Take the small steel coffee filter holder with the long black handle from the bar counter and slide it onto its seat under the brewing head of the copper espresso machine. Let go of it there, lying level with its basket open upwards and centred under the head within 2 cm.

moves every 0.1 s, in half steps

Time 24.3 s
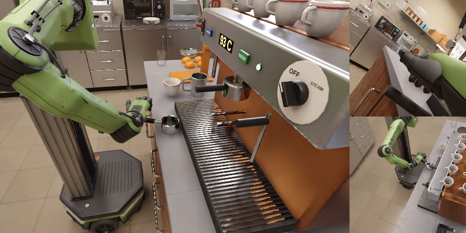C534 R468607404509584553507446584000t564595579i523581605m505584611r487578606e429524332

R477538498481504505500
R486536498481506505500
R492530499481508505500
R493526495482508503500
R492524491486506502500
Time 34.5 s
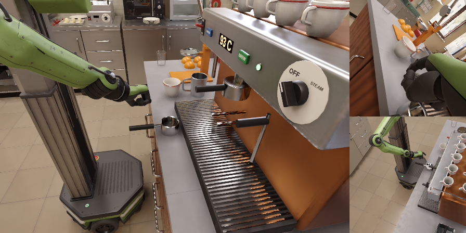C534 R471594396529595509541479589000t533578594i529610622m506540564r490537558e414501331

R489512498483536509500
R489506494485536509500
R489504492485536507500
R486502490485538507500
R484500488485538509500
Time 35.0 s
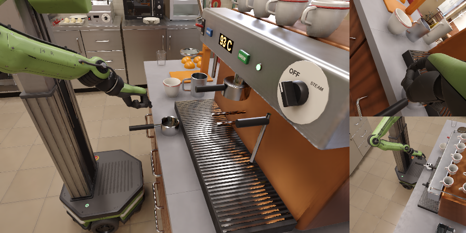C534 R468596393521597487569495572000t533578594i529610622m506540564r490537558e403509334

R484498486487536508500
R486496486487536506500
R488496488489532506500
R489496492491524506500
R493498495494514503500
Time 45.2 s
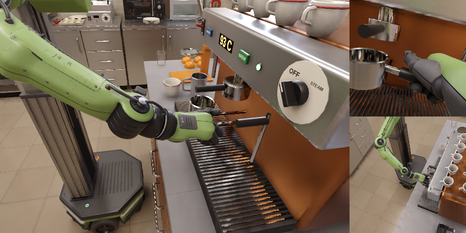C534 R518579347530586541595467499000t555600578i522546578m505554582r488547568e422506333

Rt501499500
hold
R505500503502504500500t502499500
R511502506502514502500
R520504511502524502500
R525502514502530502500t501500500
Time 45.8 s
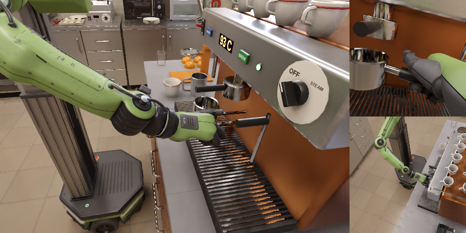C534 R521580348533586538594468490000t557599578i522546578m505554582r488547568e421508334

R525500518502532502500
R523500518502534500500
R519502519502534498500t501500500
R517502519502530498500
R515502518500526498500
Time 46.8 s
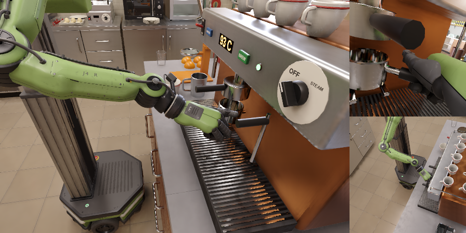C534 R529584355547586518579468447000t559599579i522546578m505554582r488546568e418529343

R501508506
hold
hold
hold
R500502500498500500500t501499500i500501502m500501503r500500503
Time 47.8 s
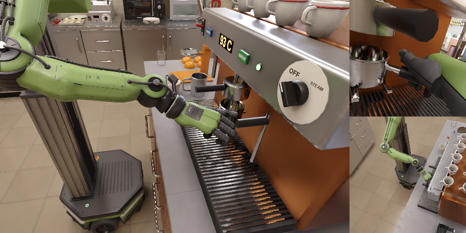C534 R530585355547587517578468446000t564596580i523572603m505578610r487570603e418532345

Ri500509502r500508503
Ri500506501r500506502
R497498496500502500500m500501500
R492492487500504502500
R486486474497508507500
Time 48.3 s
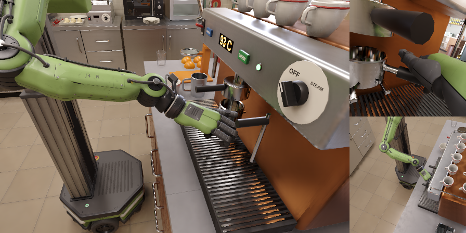C534 R529584354547587517578469445000t565596580i523580605m505584611r487578606e418530344

R477478461493510509500
R472472452490516512500
R466468443488522512500
R463468445486526510500
R462472452483530509500
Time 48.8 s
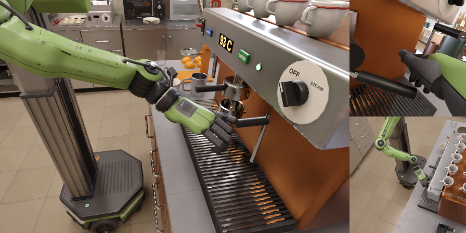C534 R521578341540592501570471435000t565596580i523581605m505584611r487578606e421509334

R461476458485532505500
R460478466486532500500
R461478474486530498500
R466480479488526498500
R477486485489516498500
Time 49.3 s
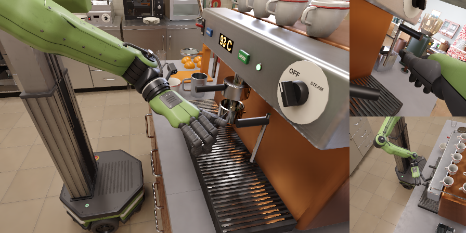C534 R512571331536591479551462423000t565596580i523581605m505584611r487578606e427496332

hold
R496500499498502500500
hold
hold
hold
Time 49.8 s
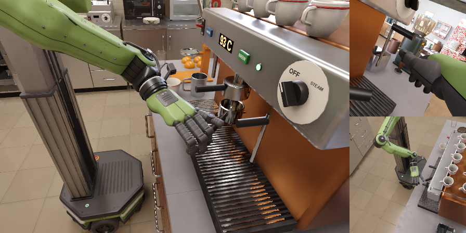C534 R510571330536590476548460422000t565596580i523581605m505584611r487578606e428495332

hold
hold
hold
hold
hold
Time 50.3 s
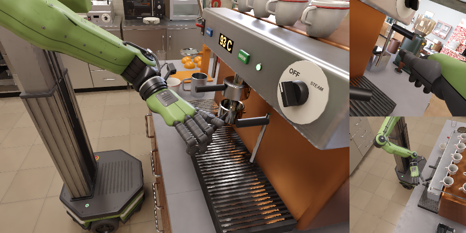C534 R510571330536590476548460422000t565596580i523581605m505584611r487578606e427495332

hold
hold
hold
hold
hold
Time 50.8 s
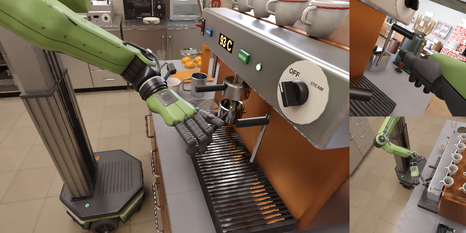C534 R510571330536590476548460422000t565596580i523581605m505584611r487578606e427495332

done
